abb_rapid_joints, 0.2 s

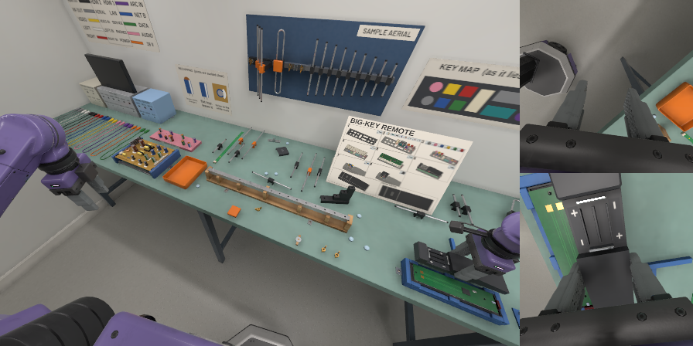R joints 132 74 27 92 -57 -80 133, 467 -501 930, 0 0 -100, 98 -18 0, 57. L joints 128 110 74 112 -33 -149 -6, 330 540 1092, 0 0 -100, 94 34 0, 50. Torso joints 804. Base. Head 14 46. Camera 129 20 1521, 68 17 -72, 25 -97 0
T_ROB_R: MoveAbsJ [131.9,74.4,26.9,91.6,-56.7,-80.3,132.5], vmax, fine, tool0;
T_ROB_R: g_MoveTo 57.4;
T_ROB_L: MoveAbsJ [128.0,109.5,74.2,111.9,-32.7,-149.3,-5.6], vmax, fine, tool0;
T_ROB_L: g_MoveTo 49.9;
Set_torso [803.7];
Set_base [0.0,0.0,0.0];
Set_head [14.2,45.7];

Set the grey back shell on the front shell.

T_ROB_R: MoveAbsJ [134.8,77.9,25.6,94.4,-59.0,-82.2,134.3], vmax, fine, tool0;
T_ROB_R: g_MoveTo 51.5;
T_ROB_L: MoveAbsJ [127.9,109.6,74.4,112.1,-32.6,-149.4,-5.5], vmax, fine, tool0;
